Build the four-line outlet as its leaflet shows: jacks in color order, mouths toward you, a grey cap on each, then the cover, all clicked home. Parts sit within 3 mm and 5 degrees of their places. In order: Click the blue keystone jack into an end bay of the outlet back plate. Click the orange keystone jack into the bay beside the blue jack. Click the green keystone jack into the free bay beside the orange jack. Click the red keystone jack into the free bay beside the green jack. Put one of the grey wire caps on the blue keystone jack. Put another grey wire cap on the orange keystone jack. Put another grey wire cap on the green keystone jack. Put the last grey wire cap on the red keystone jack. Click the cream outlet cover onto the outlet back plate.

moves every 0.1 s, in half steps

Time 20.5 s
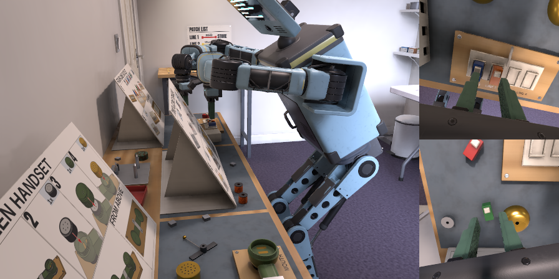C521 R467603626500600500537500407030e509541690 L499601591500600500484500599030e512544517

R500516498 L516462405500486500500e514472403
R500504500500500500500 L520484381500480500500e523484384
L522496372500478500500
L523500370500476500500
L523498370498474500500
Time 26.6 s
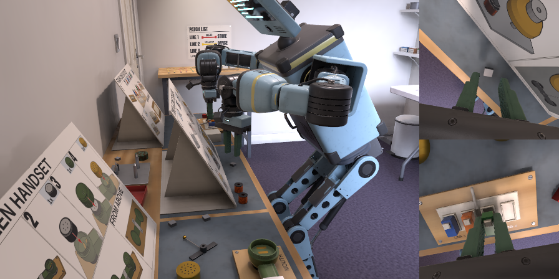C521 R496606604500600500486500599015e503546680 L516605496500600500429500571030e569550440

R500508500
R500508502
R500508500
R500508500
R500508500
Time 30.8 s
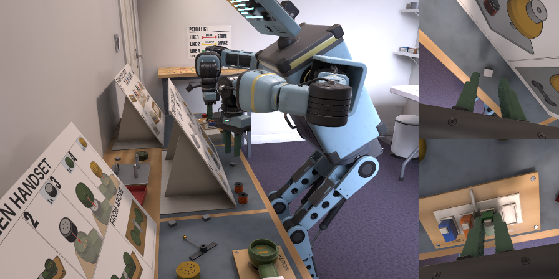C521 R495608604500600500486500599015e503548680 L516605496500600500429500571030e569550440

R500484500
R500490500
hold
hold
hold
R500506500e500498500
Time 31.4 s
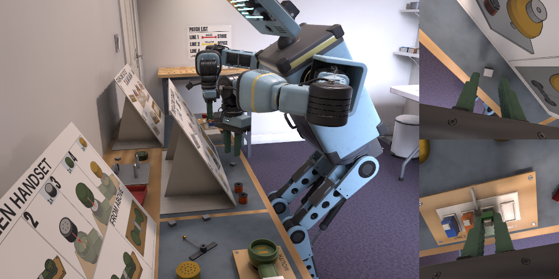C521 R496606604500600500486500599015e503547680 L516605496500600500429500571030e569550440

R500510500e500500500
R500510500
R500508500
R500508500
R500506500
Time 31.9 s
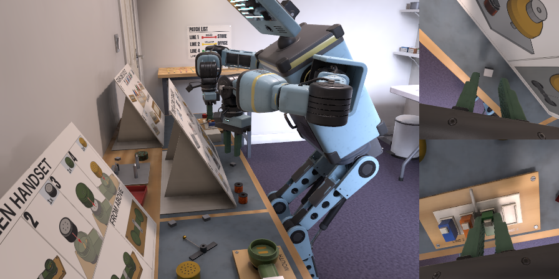C521 R496609604500600500486500599015e503547680 L516605496500600500429500571030e569550440

R500508500
R500508500
R500506500
R500508500
hold
hold
R500510500
R500512500
R500514500
R500516500
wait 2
R500504500
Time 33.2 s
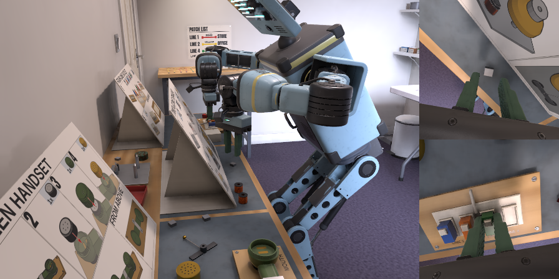C521 R496609604500600500486500599015e503548680 L516605496500600500429500571030e569550440

R500492500
R502484500
R502484500
R500492500
hold
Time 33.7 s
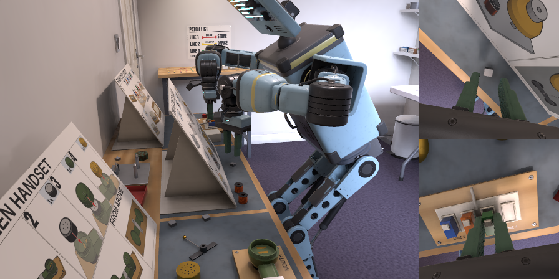C521 R496607604500600500486500599015e503547680 L516605496500600500429500571030e569550440

hold
hold
R500504500
R500508500
R500510500
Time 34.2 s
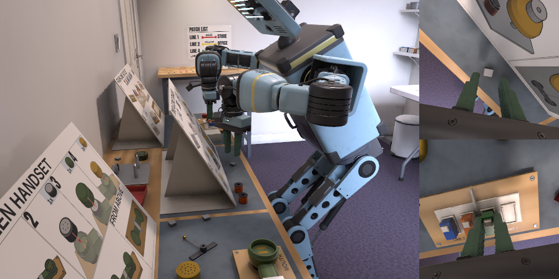C521 R496608604500600500486500599015e503547680 L516605496500600500429500571030e569550440

R500510500
hold
R500504500
hold
R500500500500500500514
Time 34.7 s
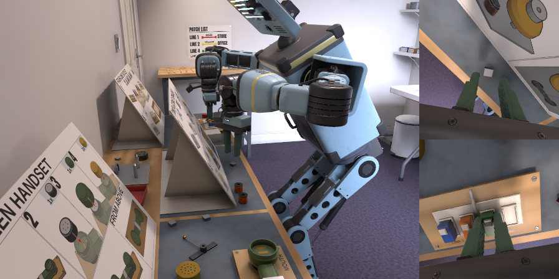C521 R496609604500600500486500599015e503548680 L516605496500600500429500571030e569550440

R500500500500500500507
hold
hold
hold
R500496500
R500494500
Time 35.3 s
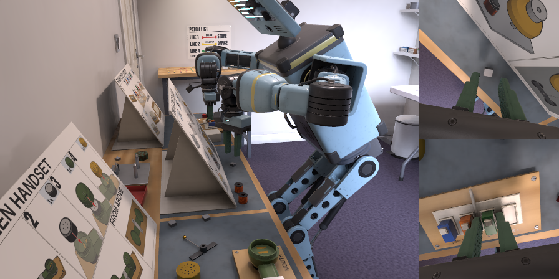C521 R496609604500600500486500599022e503548680 L516605496500600500429500571030e569550440

R500494500
hold
hold
hold
R500500500500500500478
hold
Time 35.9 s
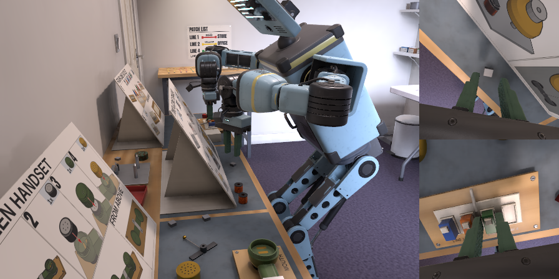C521 R496608604500600500486500599015e503548680 L516605496500600500429500571030e569550440

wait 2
R500502500
R500504500
R500506500
R500508500e500498500
Re500498500
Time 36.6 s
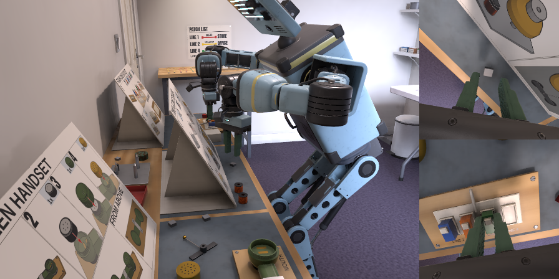C521 R496608604500600500486500599015e503547680 L516605496500600500429500571030e569550440

hold
hold
hold
R500504498500500500514
R500500498500500500507
hold
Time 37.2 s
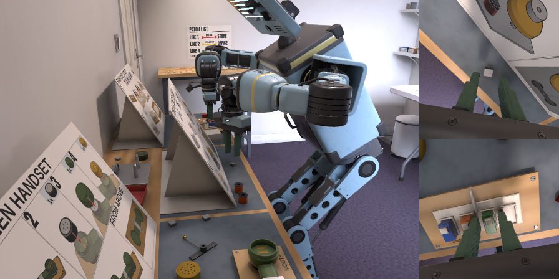C521 R496608604500600500486500599022e503547680 L516605496500600500429500571030e569550440

R500496500
R502482500
R500466506500504500508
R494454533500518500500
R488450565498536500500
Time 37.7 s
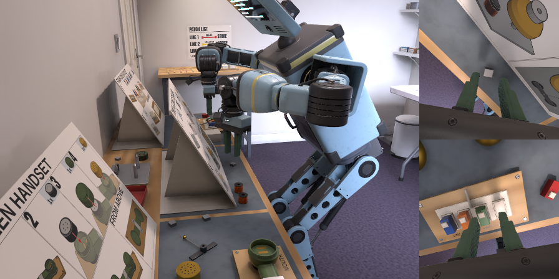C521 R495600609500600500496500600030e505544683 L516605496500600500429500571030e569550440

R484466595498554500500e556484582
R481490609500562500500
R481508598500556500500
R485520577500544500500
R493528546502530499500
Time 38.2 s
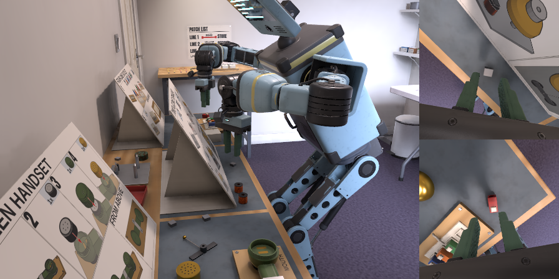C521 R490600634500600499543501590030e520545704 L516605496500600500429500571030e569550440

R498528518502516499500
R499518504500506500500
hold
hold
hold
hold
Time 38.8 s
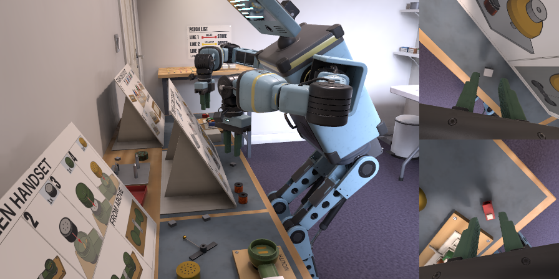C521 R490603635500600500547500588030e521547706 L516605496500600500429500571030e569550440

R498512500
R498526500
R498534500
R498534500
R500526500
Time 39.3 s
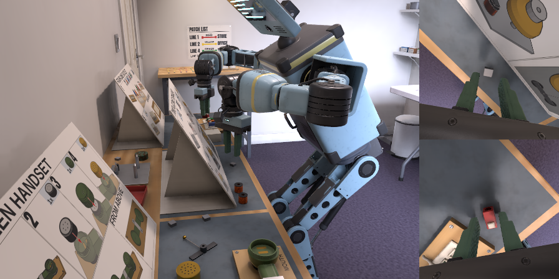C521 R490611635500600500547500588030e521550705 L516605496500600500429500571030e569550440

R500518500500498500470
R500508500
R500502500
hold
R500498500
R500482500e500484498
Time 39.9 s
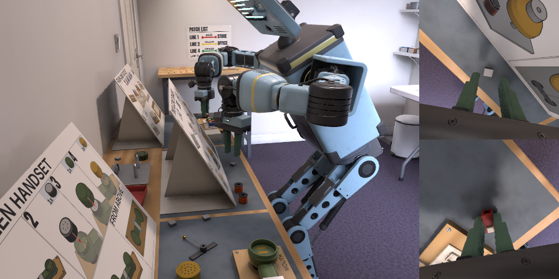C521 R490612635500600500546500589015e521551705 L516605496500600500429500571030e569550440

R500464500502506500500
R500452500502528500500
R500450498500552500500
R502450492500572500500
R504456484500584500500e494474490
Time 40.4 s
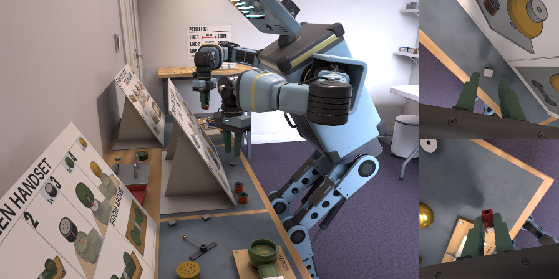C521 R490600634500600500575500566015e521545705 L516605496500600500429500571030e569549440

R506468477500590500500
R507476471500590498500
R506484467500590498500
R507492465500590500500e482480475
R507496465500590502500e482482473
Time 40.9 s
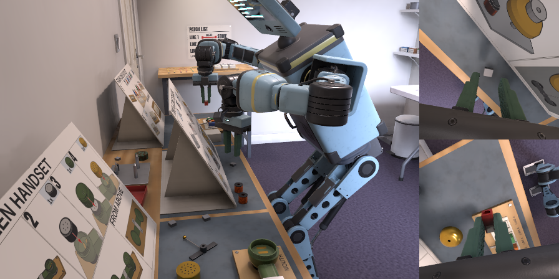C521 R492594626500600500599500487015e516540699 L516605496500600500429500571030e569550440

R507498463500590500500e480486472
R507504463500592500500e479484468
R507508463500592500500
R509514465500588500500
R508522467500584500500
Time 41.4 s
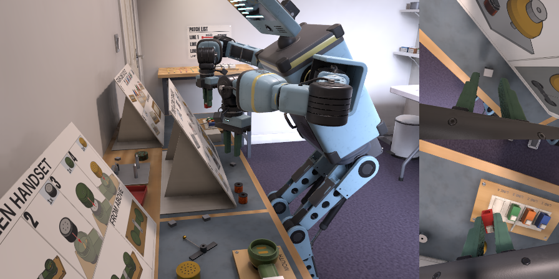C521 R494595616500600500555500416015e511537691 L516605496500600500429500571030e569550440

R506528477500570500500
R502532486500556500500e490502483
R501532494500536500500
R500528498
R500518500500504500500
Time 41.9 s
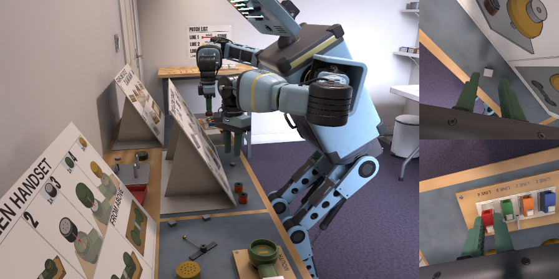C521 R495604612500600500514500401015e508538687 L516605496500600500429500571030e569550440

hold
hold
hold
R501506502
R503512503500498500500
R502512500
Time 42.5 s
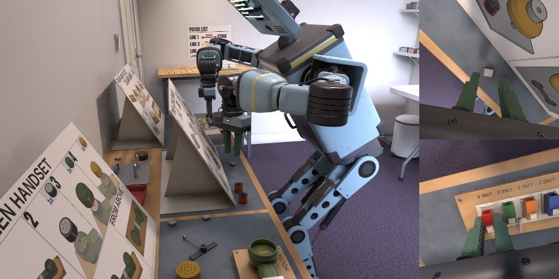C521 R495606612500600500514500401015e508540687 L516605496500600500429500571030e569550440

R500508500
R500508500
R500508500
R500508500
R500508500
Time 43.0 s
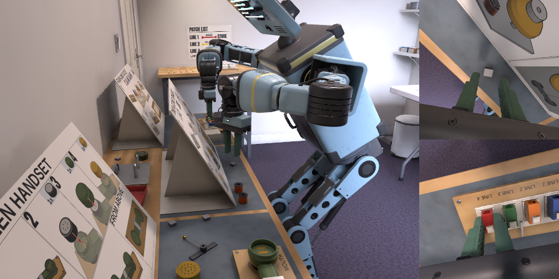C521 R495608612500600500514500401015e508541687 L516605496500600500429500571030e569550440

R500508500
R500508500
R500508500500500500500
hold
hold
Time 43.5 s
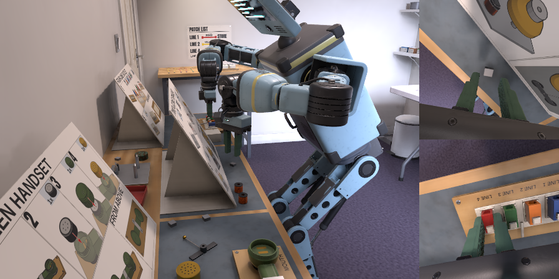C521 R495608612499600500514500401015e508541687 L516605496500600500429500571030e569550440

R500504500500500498514 L500514500500498500500
R500500500500500500507 L500528500500496500500
R500500500500500500500 L500536500500496500500
L502534500
L502528500
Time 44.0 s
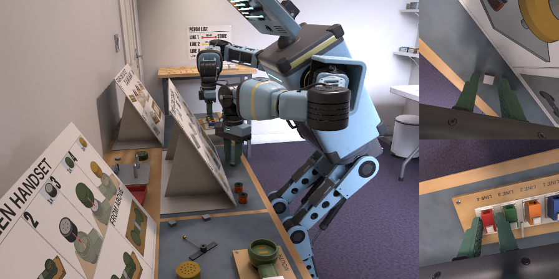C521 R495608612500600500514500401022e508541687 L516612496500600500428500569030e569552440

L500518500500500500470
L500510500
hold
L500500500
R500496500 L500498500
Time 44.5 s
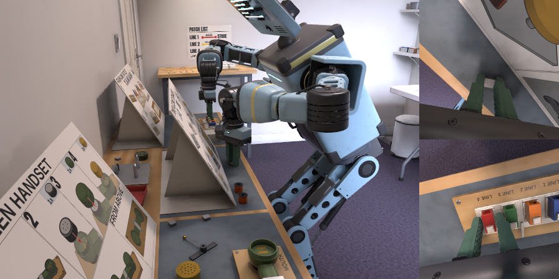C521 R495608612500600500514500401022e508541687 L516614496500600500428500569015e569553440

R500486500 L500484500e500488500
R499472504500500500518 L500464502
R498452518 L498436508500504500500
R495440536 L496418524500510500500
R492448564e543484552 L488430563500516500500
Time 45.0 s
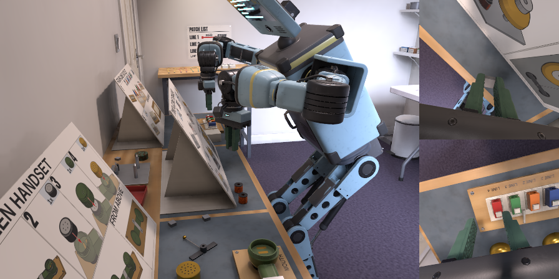C521 R494597618499600500514500401040e511538691 L516599501499600500431499573015e568548441

R490464582e554494565 L478458602499520498500
R490478580e551504558 L473482621499524498500e387468564
R492486566e542508546 L474494627500526500500e390474577
R495488546 L474498627502528500500e395482587
R497494530 L474502626502528500500e407486592
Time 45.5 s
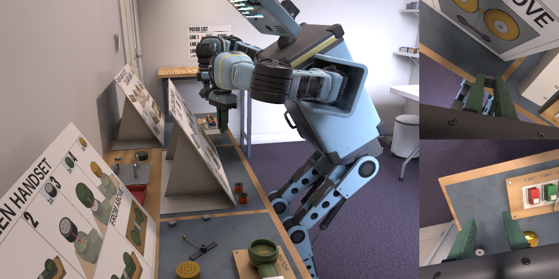C521 R492592636500600500514500401040e523538705 L508595534500600499451501587015e538541460

R496498516 L474502626502528500500
L474500627502530500500
L473500629502528500500
L474502627502526500500e445496620
L474502619502524500500
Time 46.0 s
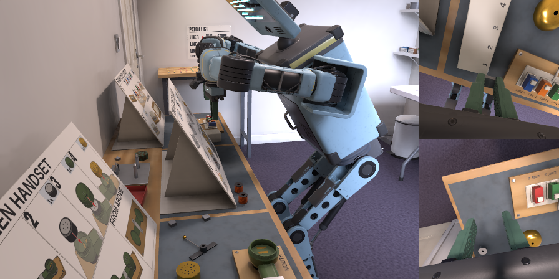C521 R492592637500600500514500401040e525539707 L501596569501600499475501597015e518539491

L476504611502520500500
L480516594502514500500
L485526568500510502500
L491530537500506502500
L495530511
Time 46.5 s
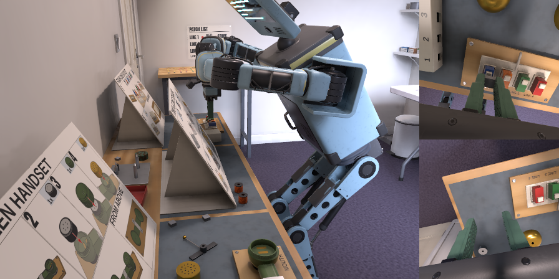C521 R492592637500600500514500401040e525539707 L497601588500600499486501599015e512543513

L498518500502500500500
L499506498
hold
hold
L500504498
L500510498500502500500
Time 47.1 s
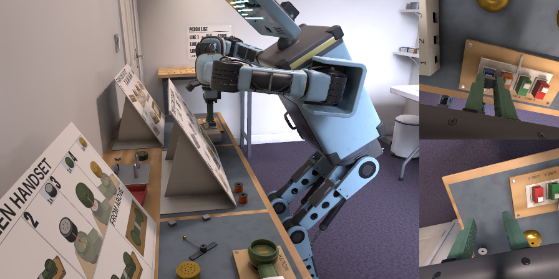C521 R492592637500600500514500401040e525539707 L497603588500600500486500599015e512544512

L500510500
L500508500
L500508500
L500508500
L500508500
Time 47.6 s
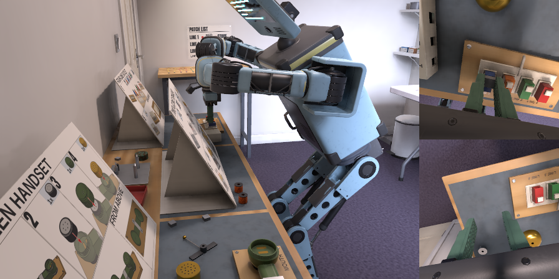C521 R492592637500600500514500401040e525539707 L497606588500600500487500599015e512546512

L500508500
R500500500
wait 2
L500504500500500500515
L500500500500500500507
hold
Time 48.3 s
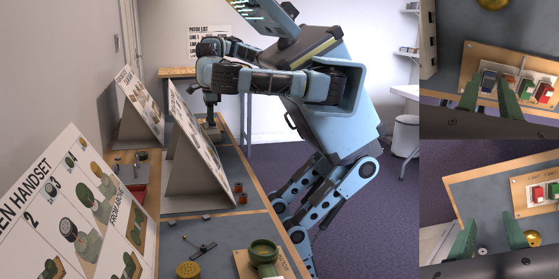C521 R492592637500600500514500401040e525539707 L497606588500600500487500599022e512546512

L500494500502500499500
L501482502507498496500
L502466500515494491540
L500444485519482488540
L497424464518470486538
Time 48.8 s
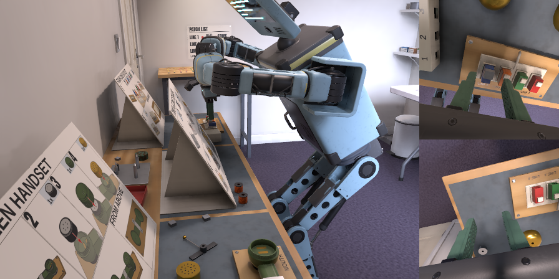C521 R492592637500600500514500401040e525539707 L497598587505599510479491597046e513545506

Re500500500 L494416441515458483500e522472423
L491414423514446479500e531470411
L488418417514440477500
L488426418513440474500
L486430424509440471500
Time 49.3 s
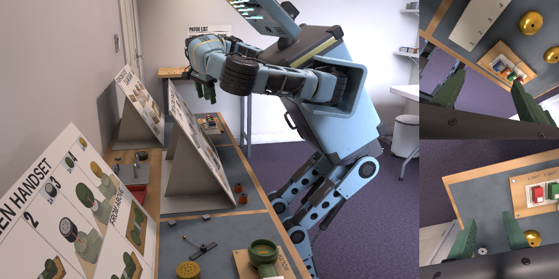C521 R492591637500600500514500401040e525539707 L495575567514595529433488573070e521539484

L483432430508442469500
L476434430508444469500
L469434428508444467500e527480466
L462436429507444463500
L459436428505446462500
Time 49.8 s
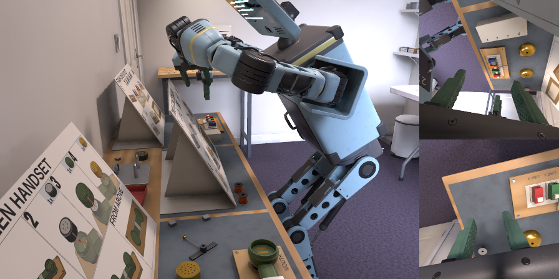C521 R492591637500600500514500401040e525539707 L487557547522586547404511526070e529535472

L459434428505450462500
L460436430505456462500
L464444439508464467500
L469452451511472472500
L480466466512482478500
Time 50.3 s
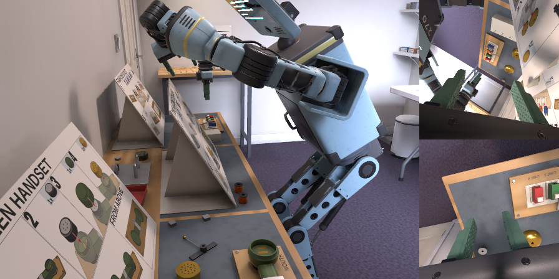C521 R492591637500600500514500401040e525539707 L477540529528573563410542490070e529531474

L488478481513490483500
L494490490509494490500
hold
L500500500
hold
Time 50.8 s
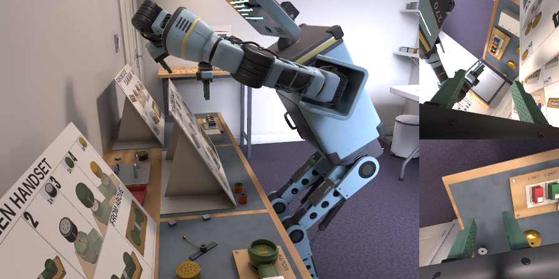C521 R492591637500600500514500401040e525539707 L475537526530566569414550488070e528532475

hold
B500503500
B501508500
B502514500
B503520500
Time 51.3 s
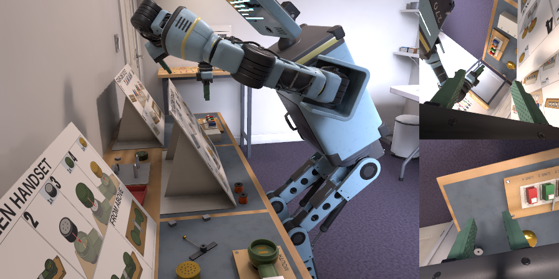C521 R492592633500600500514500401040e525539703 L475537522530567569414550488070e528532472

B504525500
B505529500
B506531500
B506533500
B505535500
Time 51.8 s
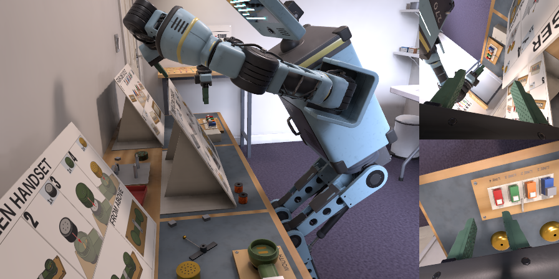C521 R491592616500600500514500401040e524539687 L474537505530567569414550488070e528532456

B505535500
B506534500
B506532500
B505529501
B504526501
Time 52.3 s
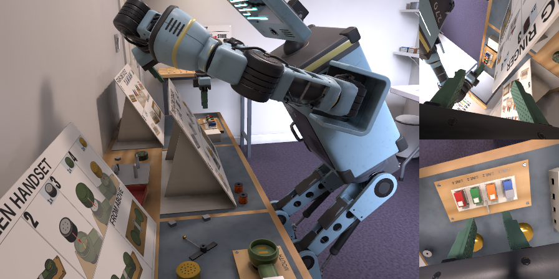C521 R490592597500600500514500401040e523539668 L474537486529566569414550488070e527532437

B503522500
B503517499
B502511500
B501506500
hold
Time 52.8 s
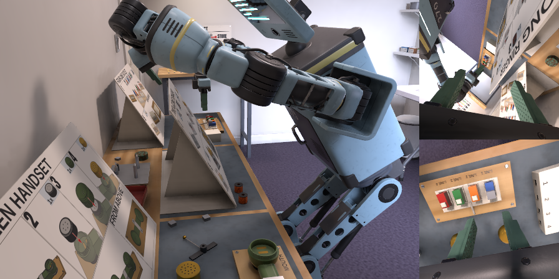C521 R490591590500600500514500401040e523539660 L474537479530566569414550488070e527532429

hold
hold
hold
hold
L500512502
L499524504
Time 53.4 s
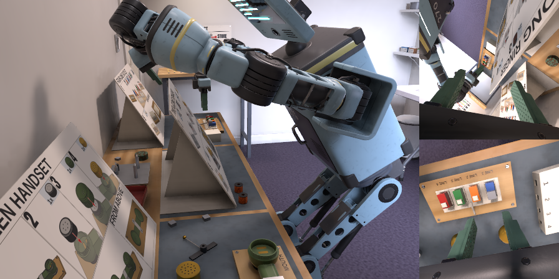C521 R491591590500600500514500401040e523539660 L474538480530567569414550488070e527532428

L499540504
L499552504
L500556502
L500554500502500500470
L500540500
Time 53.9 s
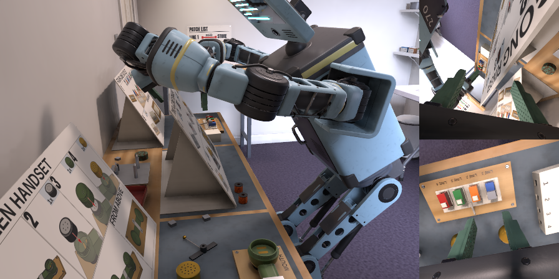C521 R490591590500600500514500401040e523539660 L474551480530566569414550489063e528540423

L500528500
L500512500
hold
L500500500
L500500500498500500460
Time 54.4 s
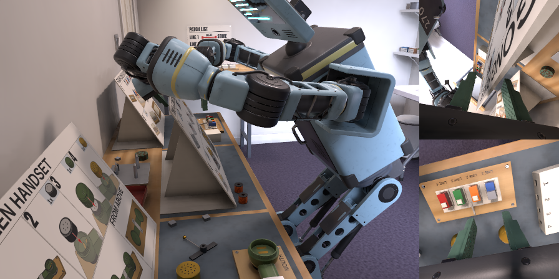C521 R490591590500600500514500401040e523539660 L474555480530566569414550489040e528542422

hold
L500500500500500500500
L500500500
hold
hold
